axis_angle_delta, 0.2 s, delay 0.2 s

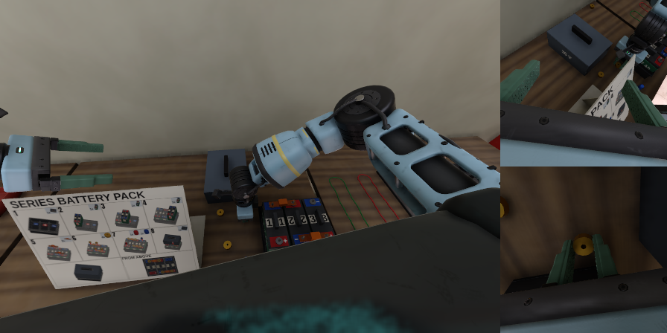R 389 -56 33, 1 0 -100, 99 -12 1, 25. L 447 259 334, 36 -74 -57, -90 -43 0, 110. Base. Camera 123 -17 613, 64 -14 -75, -22 -98 0

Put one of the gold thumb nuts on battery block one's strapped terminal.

right position: -0.1 0.0 3.4; rotation: 0.30 0.90 -0.32 0.1; gripper: 0.1
left position: 0.0 0.0 0.0
base: 0.0 0.0 0.0
